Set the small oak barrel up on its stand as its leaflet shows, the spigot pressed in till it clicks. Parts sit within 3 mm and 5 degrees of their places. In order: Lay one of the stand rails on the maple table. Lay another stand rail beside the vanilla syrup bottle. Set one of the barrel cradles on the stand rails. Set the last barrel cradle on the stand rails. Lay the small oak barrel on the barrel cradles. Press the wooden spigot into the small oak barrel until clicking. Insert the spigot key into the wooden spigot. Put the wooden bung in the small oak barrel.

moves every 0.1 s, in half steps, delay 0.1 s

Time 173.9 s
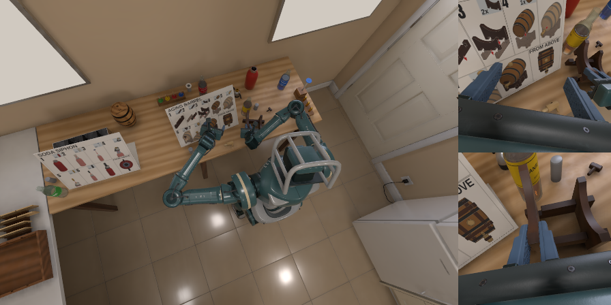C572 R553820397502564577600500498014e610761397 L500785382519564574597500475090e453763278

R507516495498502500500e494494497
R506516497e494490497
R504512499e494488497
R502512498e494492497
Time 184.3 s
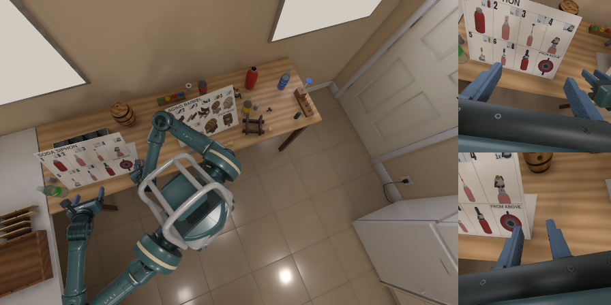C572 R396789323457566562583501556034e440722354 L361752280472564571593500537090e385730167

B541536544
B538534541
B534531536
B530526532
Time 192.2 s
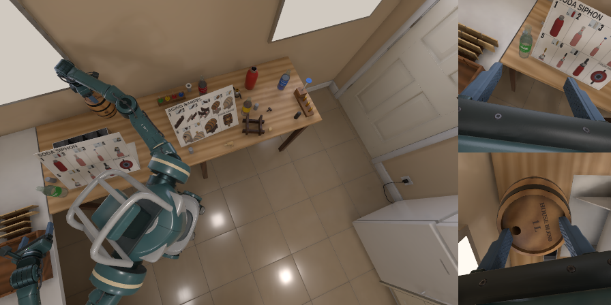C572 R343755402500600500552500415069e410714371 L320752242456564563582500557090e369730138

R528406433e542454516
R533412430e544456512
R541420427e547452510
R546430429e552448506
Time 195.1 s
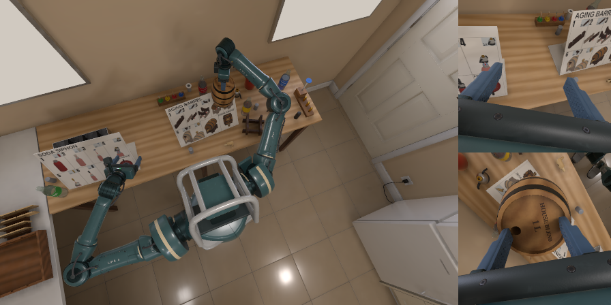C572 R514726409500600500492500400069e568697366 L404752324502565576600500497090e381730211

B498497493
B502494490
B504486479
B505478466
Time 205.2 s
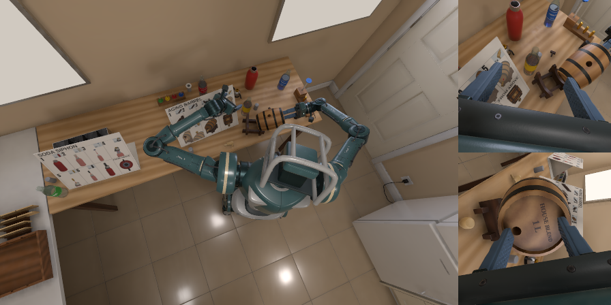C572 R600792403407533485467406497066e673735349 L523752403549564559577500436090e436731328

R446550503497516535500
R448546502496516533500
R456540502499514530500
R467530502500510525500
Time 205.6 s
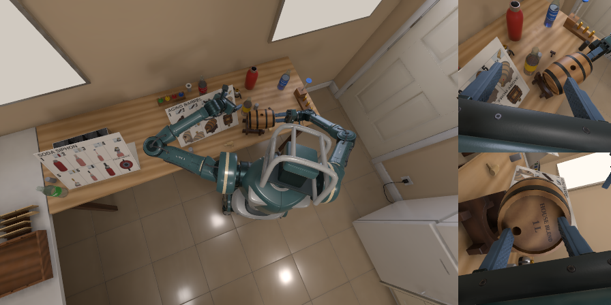C572 R588805404400508498492400502066e667756349 L523752403549564559577500436090e436730328

R477518501499506517500
R485510499499504511500
hold
R497498499
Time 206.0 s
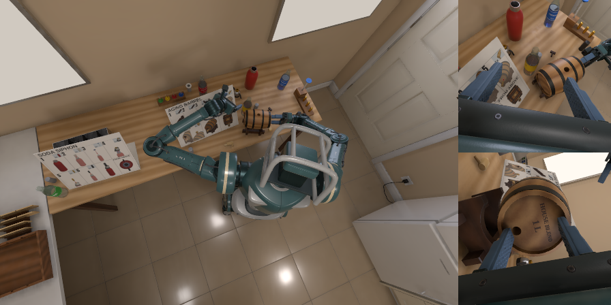C572 R585808404400501502499400502066e664762349 L523752403549564559577500436090e436730328

hold
hold
hold
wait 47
R500498500500500506500
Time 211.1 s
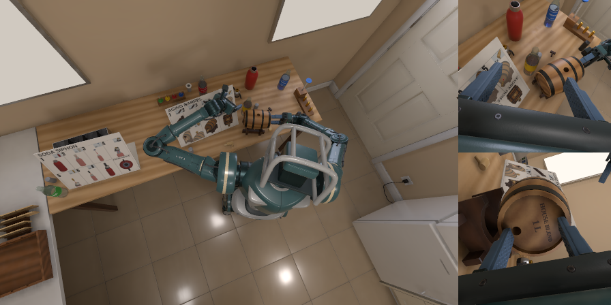C572 R585808405400502502498400502066e663762349 L523752403549564559577500436090e436730328

R499506503501500508500
R498514507501500510500
R497520505
R498520501500500506500
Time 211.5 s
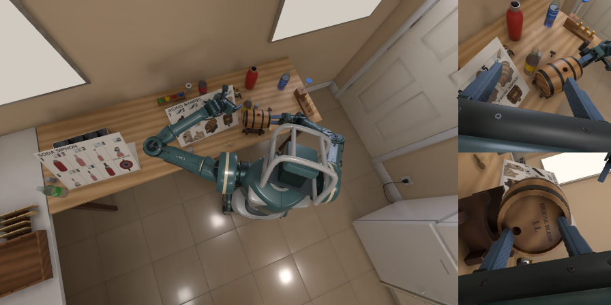C572 R585811406400499502502400502066e661764349 L523752403549564559577500436090e436730328

R497514499
R498508501
R500504500
hold
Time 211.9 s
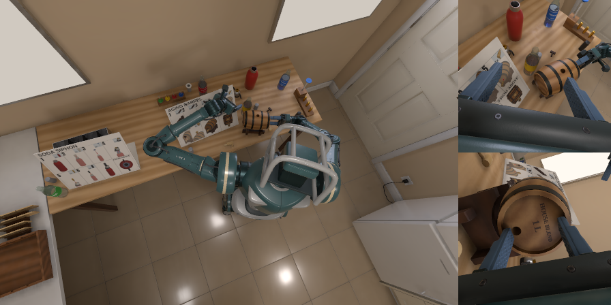C572 R585815406400498502502400502066e657768350 L523752403549564559577500436090e436730328

R499496498
hold
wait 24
R502498499
R502500499499500503500
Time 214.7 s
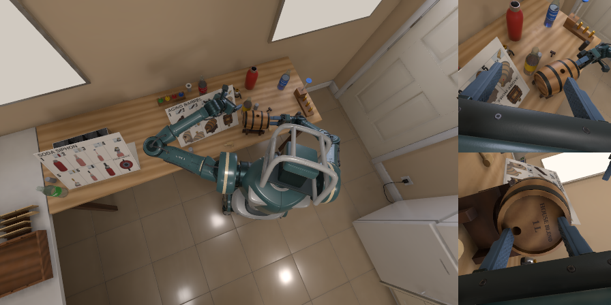C572 R585815406400498502502400502066e656768350 L523752403549564559577500436090e436730328

R501502497
R499502498
R500502500
R500502500
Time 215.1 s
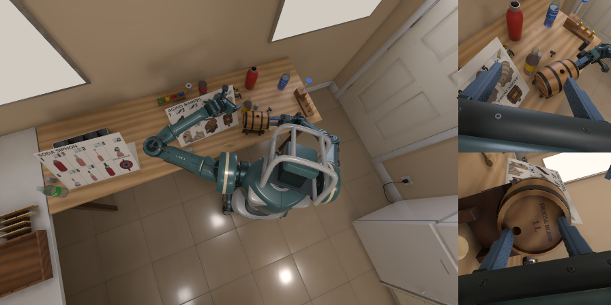C572 R585816406400499502501400503066e656768350 L523752403549564559577500436090e436730328

hold
hold
hold
hold
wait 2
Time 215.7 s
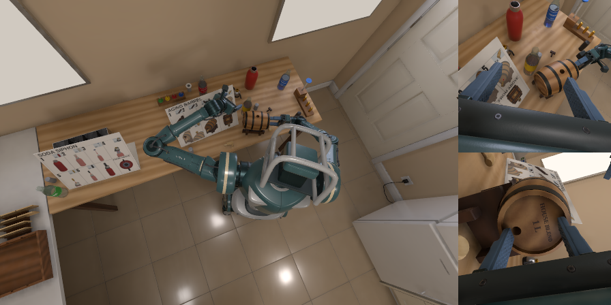C572 R585816406400498502502400502066e655769350 L523752403549564559577500436090e436730328

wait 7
R499498498501500502490
hold
R500500500499500503492
hold
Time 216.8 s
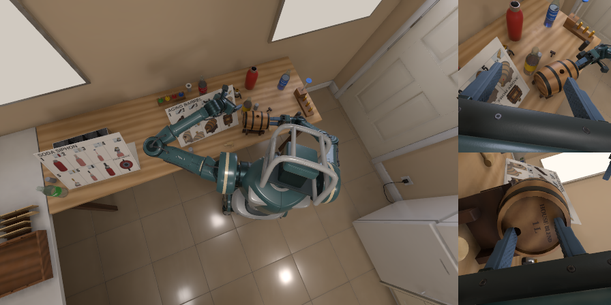C572 R585816406400497502503400502054e655770350 L523752402549564559577500436090e436730328

R500500500500500500500
hold
hold
R517500501 L499516492495512504460
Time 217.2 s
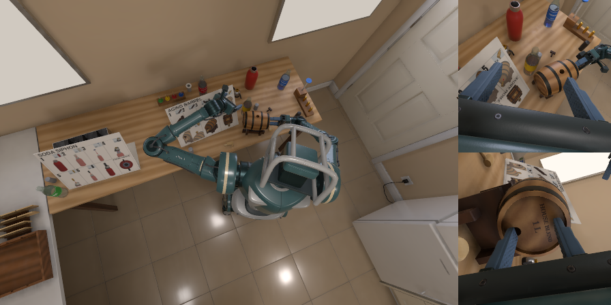C572 R585816406400497502503400502054e655770350 L523752402549564559577500436090e436730328

R534498499 L496538480490524509460
R546498499 L491568467489530512460
R547494497504500501490 L490594457491534511460
R530478482529502499500 L486604452492530509463
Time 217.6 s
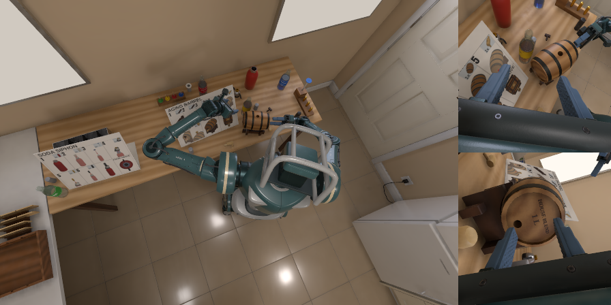C572 R593816406400497502503400502053e657769349 L522763397554571545564500423065e435731326

R512460467554502499500 L484606453494524506500
R502450461567502499500e566462472 L486604452496520506500
R500450462567500499500e557466468 L484604453497516505500
R499452465569500498500e551474464 L483606455497514505500
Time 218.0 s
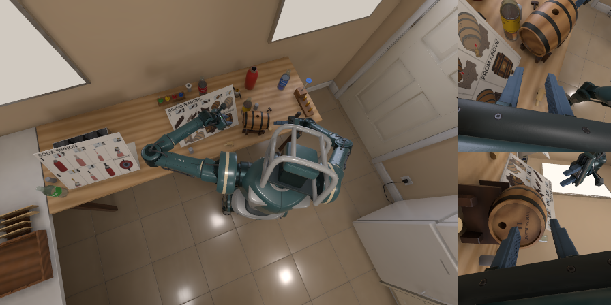C572 R595806398400497502501410457044e672762342 L519789386557576531548500412032e433734319

R497454465568502496500 L485604454497512505500
R496454468568502496500 L485604454497512503500
R494456470568500496500 L485604454499512503500
R493458473568500496500 L484600457499510503500
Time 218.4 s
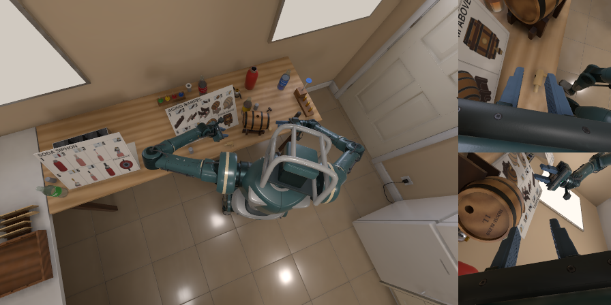C572 R594796391400499503498443418044e681758334 L515812376558578525540500408032e433737318

R492458475566500495500 L487590462499508503500
R491460478566502495500 L491568472499504503500
R489462480568502494500 L494544481
R490462482567500493500 L497520491
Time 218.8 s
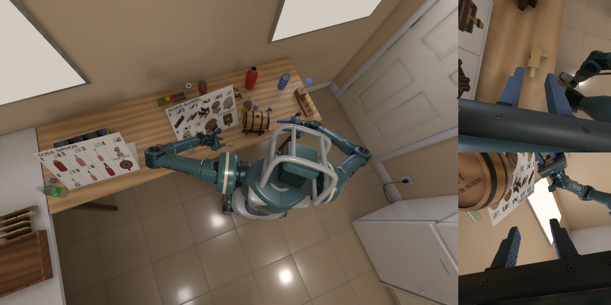C572 R592787386400502505495491401044e686756327 L513827369558579522536500407032e434741320

R489462485567498493500
R485464488566498491500 L498500501
R484464490568500490500
R484466495566500491500
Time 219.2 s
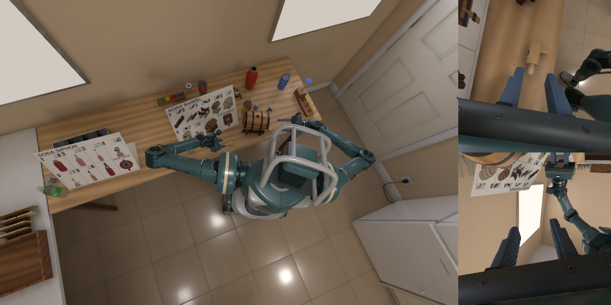C572 R589779383400507507497541409044e689754323 L513828369558579522536500407032e434741320

R484468495566498489500e505488496
R483470499565496487500e504486501
R482470504567496486500e503488503
R481470506566496484500
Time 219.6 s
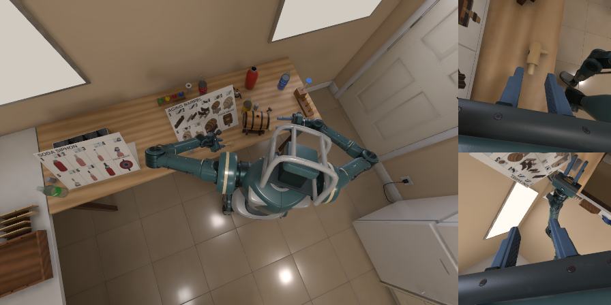C572 R585772382401512510504581441044e690752323 L513828369557579522536500407032e434741320

R482472508564496483500
R481472513564494483500
R480474515564494483500
R479476520563492481500
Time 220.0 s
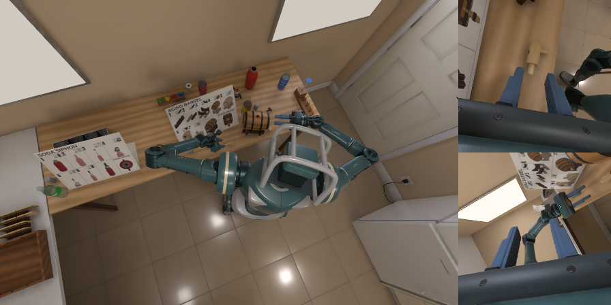C572 R581766385403519514518598487044e689749326 L513828369557579522536500407032e434741320

R478476522563492479500
R480476528564490477500
R480478530564488477500
R482480533559488476500
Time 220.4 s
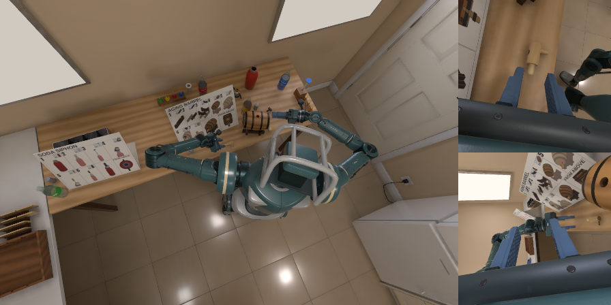C572 R576761390406528518533588535044e686746333 L513828369557579522536500407032e434741320

R481482532554490478500
R487486525541492482500
R493492517523494488500
R497496509511496494500
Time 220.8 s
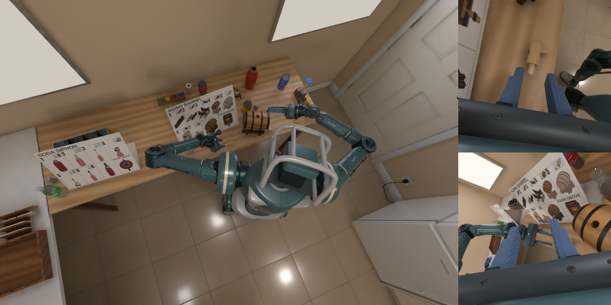C572 R573758396409534522540568562044e683742338 L513828369557579522536500407032e434741320

hold
hold
hold
L505518503
L511536507500502500500e512520530
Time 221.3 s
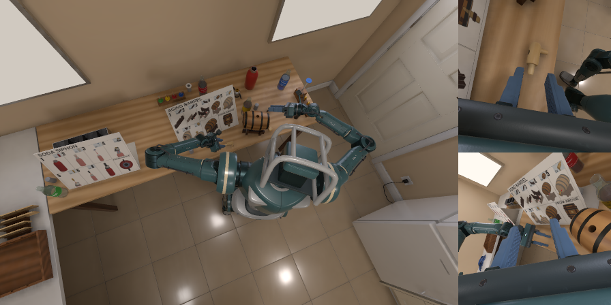C572 R573758396409535521540567563044e683742339 L513828369558579522536500407032e434741320

R500500500 L515544508
L513542508
L511542503501500502500
L510538505
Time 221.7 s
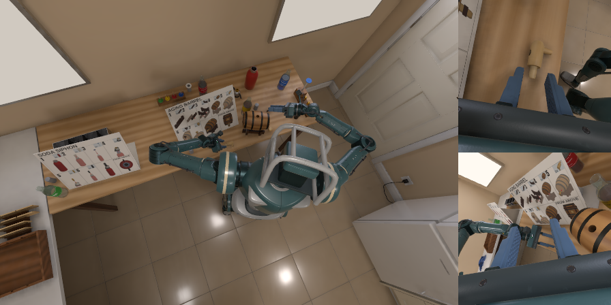C572 R573758396409535521540567563044e683742339 L516838371558579522535500406032e437747327

L508530506
L506518504
L503508501
hold
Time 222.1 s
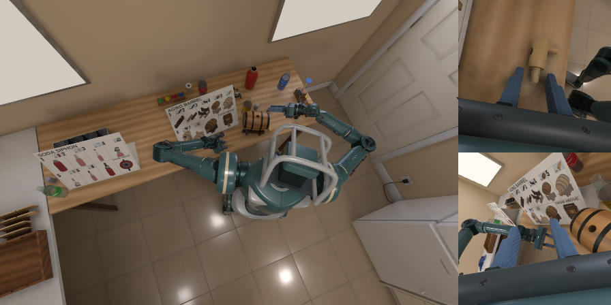C572 R573758396409535521540567563044e683742339 L517843372557579522535500406032e439751329

hold
L500500500500500500468
hold
hold
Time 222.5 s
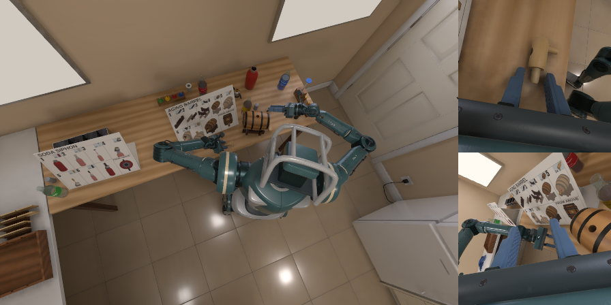C572 R573758396409534521540567563044e683742339 L517844372557579522535500406021e439751329

hold
hold
hold
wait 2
L500488500
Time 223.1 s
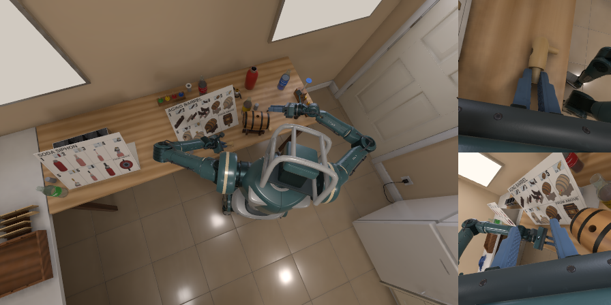C572 R573758396409534521540567563044e683742339 L517844372557579522535500406011e439751329

L500476500
L498462501
L503448503502502499500
L520426521512516498500
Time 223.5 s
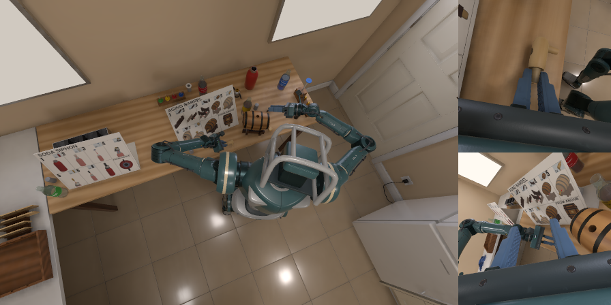C572 R573758396409534521540567563044e683742339 L517836372557579522535501406011e437747326

L539406542523532499500
L548398549527540499500
L550398549527540498500
L550398549528540497500
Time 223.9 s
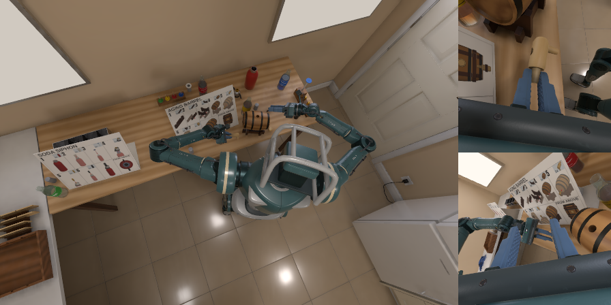C572 R573758396409534521540567563044e683742339 L527814382564574520509519402011e437743329

L547400548528538497500e514484537
L548396549528540497500e516484541
L546396550528540497500
L548398549527540498500
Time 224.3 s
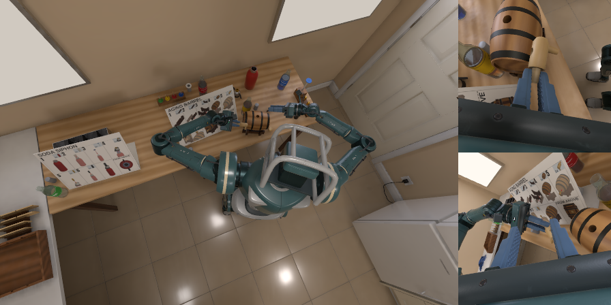C572 R573758396409535521540567563044e683742339 L537792392570569515481539410011e441740338

L547400548527538498500
L547400548528538497500
L542410543526534496500
L530432532518526498500
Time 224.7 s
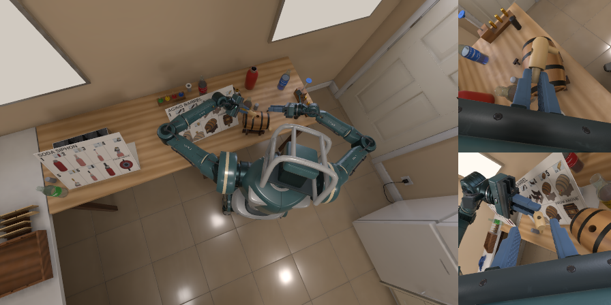C572 R573758396409535521540567563044e683742339 L547770402575566508459556428011e449738350

L520458521512516498500
L509480510506508498500
hold
hold
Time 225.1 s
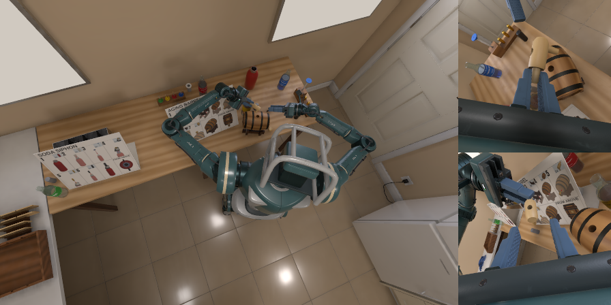C572 R573758396409535521540567563044e683742339 L550764405576565506454560435011e452738353

hold
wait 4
R466506505501502502500
R435512509
R437514508 L498502501
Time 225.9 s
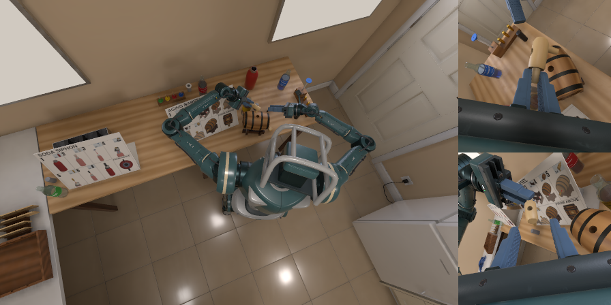C572 R571758396409534522540567563044e681742340 L550765405576565506454560435011e452738353

R456514508
R466512507
R469512508e476494523
R475510506e479490520
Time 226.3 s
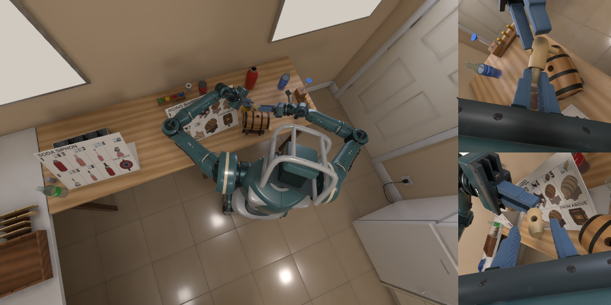C572 R559761399408533522540567562044e673742349 L550765405576565506454560435011e451738353

R482506504e485494513
R492502503
hold
hold
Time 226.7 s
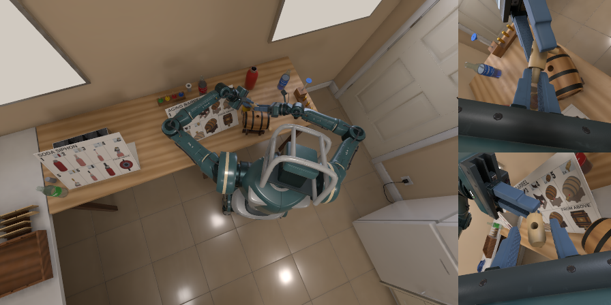C572 R555763399408534522540567562044e671741351 L549765405576565506454560435011e451738353

R500500500500500500460
R500500500500500500460
R500500500500500500460
R500502500500500500466
hold
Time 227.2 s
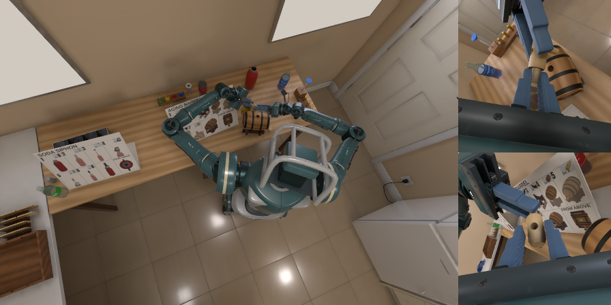C572 R555763400409534522540567562024e671741351 L549765405576565505454560435011e451738353

hold
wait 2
L500500500500500500519
hold
hold
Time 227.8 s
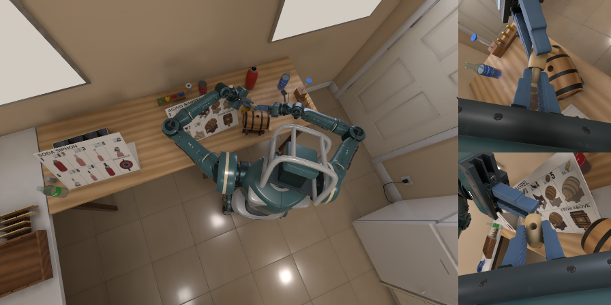C572 R555763399409534522540567562023e671741351 L549765405576565505453560435013e451738353

hold
hold
hold
R508496497 L485486499
